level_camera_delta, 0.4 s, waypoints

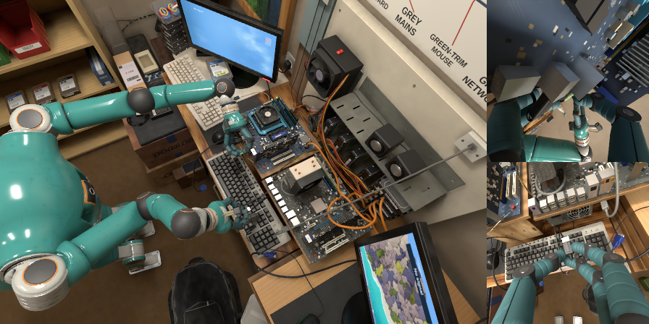R 7 806 194, 57 76 31, 31 15 -94, 0, tips 0 -10 145, 12 13 146, -12 0 144. L 10 814 400, 27 50 -83, 70 -69 -19, 16, tips 0 17 130, 12 -15 131, -12 -18 131. Base. Camera 1776, 2 91 42, 100 -2 0

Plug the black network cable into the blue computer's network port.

R500500500500500500500t500519490i500485494m500491495 L491500496500500500499t500499500i500500500m500502500 B500500500
